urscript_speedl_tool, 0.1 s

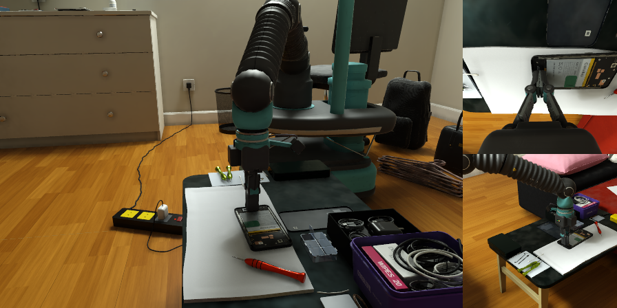R 38 326 635, 0 100 0, 19 0 -98, 0. Camera 350, -1 32 95, 100 2 0

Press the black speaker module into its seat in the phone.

speedl(in_tool([0.001, 0.000, -0.042, 0.00, 0.00, 0.00]), a=5)
rq_move(255)
